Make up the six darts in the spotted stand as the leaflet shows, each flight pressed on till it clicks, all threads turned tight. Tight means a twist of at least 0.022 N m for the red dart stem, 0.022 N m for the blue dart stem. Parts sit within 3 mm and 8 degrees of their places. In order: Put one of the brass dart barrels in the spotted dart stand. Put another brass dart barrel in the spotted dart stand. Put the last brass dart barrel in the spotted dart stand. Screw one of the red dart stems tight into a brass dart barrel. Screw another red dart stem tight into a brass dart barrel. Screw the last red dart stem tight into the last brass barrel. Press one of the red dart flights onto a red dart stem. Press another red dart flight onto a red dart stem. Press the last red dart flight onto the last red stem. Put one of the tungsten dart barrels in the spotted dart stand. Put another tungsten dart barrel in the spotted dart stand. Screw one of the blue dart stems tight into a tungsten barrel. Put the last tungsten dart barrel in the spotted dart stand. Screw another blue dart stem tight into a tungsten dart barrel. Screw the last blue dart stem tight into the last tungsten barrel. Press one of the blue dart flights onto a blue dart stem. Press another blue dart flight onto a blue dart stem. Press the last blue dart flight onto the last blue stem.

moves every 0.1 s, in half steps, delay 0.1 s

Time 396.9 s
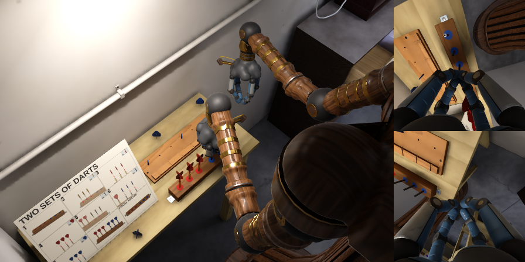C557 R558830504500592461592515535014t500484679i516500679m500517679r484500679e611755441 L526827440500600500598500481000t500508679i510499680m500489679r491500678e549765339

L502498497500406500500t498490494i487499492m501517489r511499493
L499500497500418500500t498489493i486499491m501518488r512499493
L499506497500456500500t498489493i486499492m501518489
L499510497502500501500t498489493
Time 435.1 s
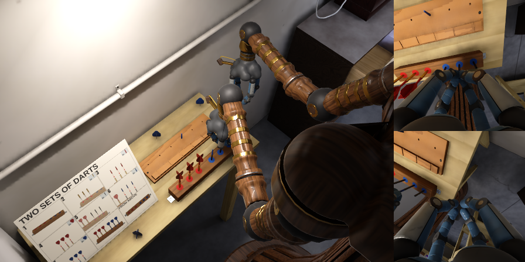C557 R558830504500592461592515535014t500484679i516500679m500517679r484500679e611755441 L535827449500600500536500593000t500508678i509500678m500491679r490500679e555763346

L499506497500598500500t502490494i487500492
L499506497500600500500t502489494
L499506494500600500500t502489494
L499506494500600500500t502489494
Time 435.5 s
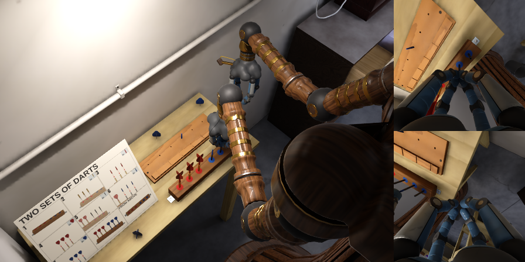C557 R558830504500592461592515535014t500484679i516500679m500517679r484500679e611755441 L535827449500600500593500536000t500509679i509500678m500491679r490500679e553763346

L499506494500600500500t502489493i486500492
L501506496499600502500t502489493
L501506496499600502500t502489493r511499494
L501506496498600499500t502489493i486501491m502517489
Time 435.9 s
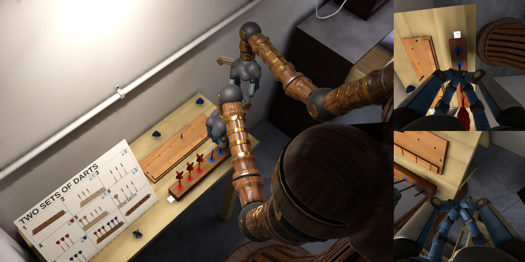C557 R558830504500592461592515535014t500484679i516500679m500517679r484500679e611755441 L535827449499600500593501463000t500508678i509499678m500490679r490500679e552763346

L501506496498600499500t502489493
L499506494500598500500t502489493
L499506494500598500500t502489494i487500492
L499506494500600500500t502489494
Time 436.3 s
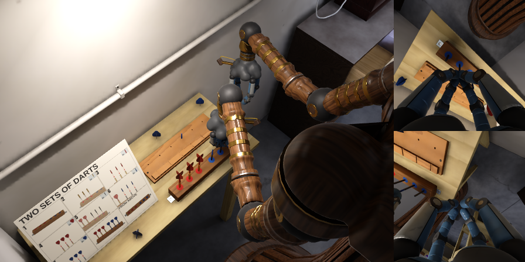C557 R558830504500592461592515535014t500484679i516500679m500517679r484500679e611755441 L535827449500600500552500415000t500509678i508500678m500491679r490500679e550763346

L501506496500600500500t502489494
L501506496500600500500t502489493
L501506496497600501500t502489493
L501506496499600502500t502489493
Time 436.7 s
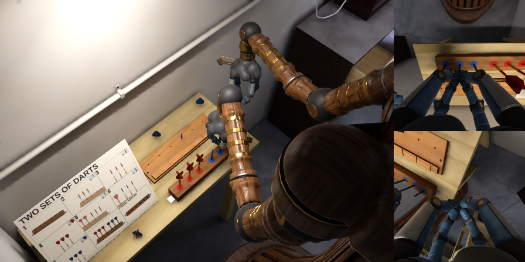C557 R558830504500592461592515535014t500484679i516500679m500517679r484500679e611755441 L535827449500600500480500402000t500509678i508500678m500491679r490500679e549763346

L501506496500600500500t502489494
L501506496500600500500t502489494
L499506494500598500500t502489494
L499506494500598500500t502489493
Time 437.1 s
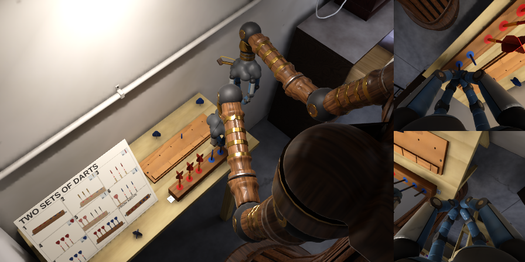C557 R558830504500592461592515535014t500484679i516500679m500517679r484500679e611755441 L535827449500600500419500441000t500509679i508500678m500491679r490500679e548763345

L501506496499600502500t502489493e498498506
L501506496499600502500t502489493m501517490
L501506496498600499500t502489493
L501506496500600500500t502489494
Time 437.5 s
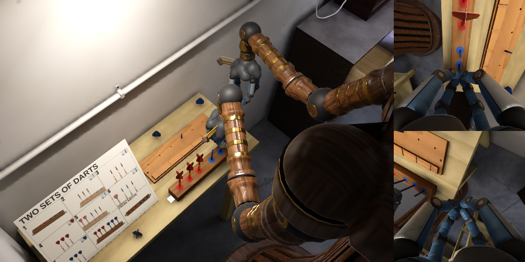C557 R558830504500592461592515535014t500484679i516500679m500517679r484500679e611755441 L535827449500600500401500512000t500509678i508500678m500491679r490500679e547763346

L501506496500600500500t502489494
L500506493500600500500t502489494
L499506494500598500500t502489493
L501506496499598502500t502489493
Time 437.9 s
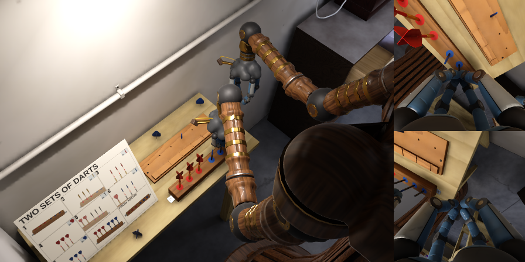C557 R558830504500592461592515535014t500484679i516500679m500517679r484500679e611755441 L535827449500600500435500576000t500509678i508500678m500491679r490500679e545763345

L501506496499582502500t502489493
L499506494500542500500t502489493
L501506496t502489494
Lt502489494
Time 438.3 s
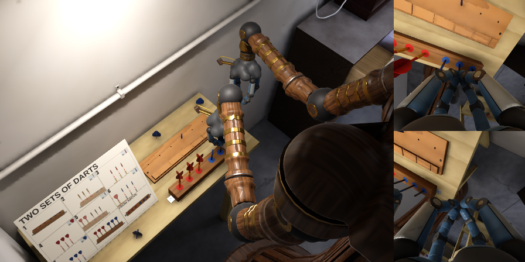C557 R558830504500592461592515535014t500484679i516500679m500517679r484500679e611755441 L535827449500600500466500594000t500509678i508500678m500491679r490500679e545763345

L501506496500502500500t502489493
Lt502489493
Lt502489493
L501502496t502489493
L501496496t502489493
L499494497500482500500t502489494
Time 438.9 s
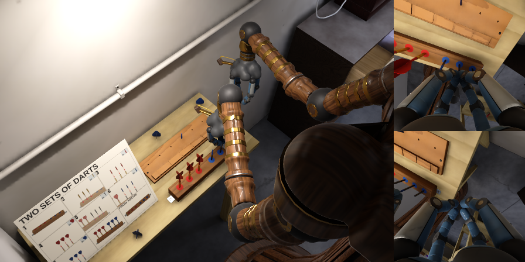C557 R558830504500592461592515535014t500484679i516500679m500517679r484500679e611755441 L536827449500600500467500594000t500509678i508500678m500490679r490500679e545763345

L499494497500444500500t502491495i488501493m501515491r509499496
L499496497500414500500t501492495i489501494m502514492r507499496
L501498496500404500500t501491494i488500493m502515491r509499495
L501498496500402500500t502490494i486500492m502517490r511500494
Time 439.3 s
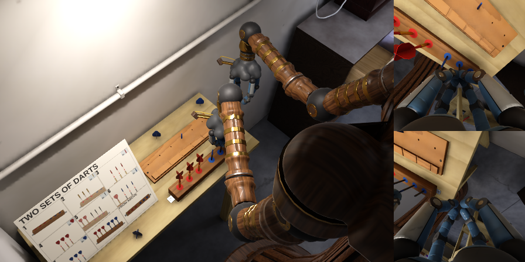C557 R558830504500592461592515535014t500484679i516500679m500517679r484500679e611755441 L535826449500600500427500569000t500509678i509500678m500490679r490500679e546763345

L499498497500404500500t502489493i486500491r512500493
L499500497500404500500t502489494
L499500497500402500500t502489494
L499498497500402500500t502489494r511499494
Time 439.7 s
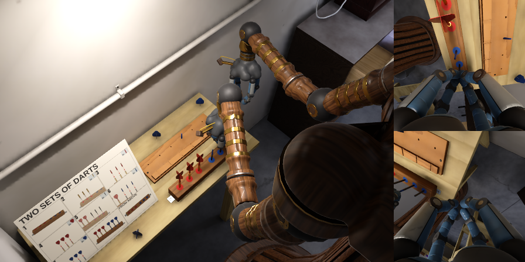C557 R558830504500592461592515535014t500484679i516500679m500517679r484500679e611755441 L535827449500600500400500492000t500509679i509500678m500491679r490500679e547763345

L501498498500404500500t502489494
L501498496500404500500t502489493
L501498496500404500500t502489493
L499498497500404500500t502489493
